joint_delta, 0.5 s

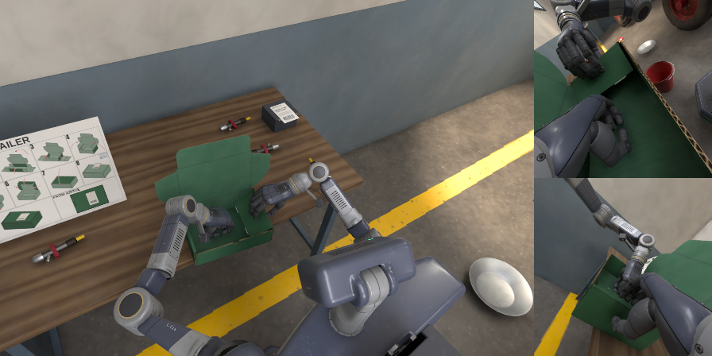R joints 56 50 -53 90 100 -84 -55, 481 -164 63, 12 44 -89, 22 86 45, 36, tips 15 23 123, 21 73 125, 4 74 124, -13 72 121, -28 72 109. L joints 15 77 -78 61 104 -72 -58, 527 -31 -5, 0 -1 -100, 14 99 -1, 0, tips 18 -36 103, 19 -58 104, 6 -43 73, -10 -41 65, -21 -40 58. Torso joints 425. Base. Camera -49 333 1085, 48 -45 -75, -60 -79 9

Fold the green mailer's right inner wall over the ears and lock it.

R442605432500409462580493t500503500i500497500m500497501r500501500l500498500 L499494495497496502496506t500504503i499495504m500500499r500500500l500500500 B500500500
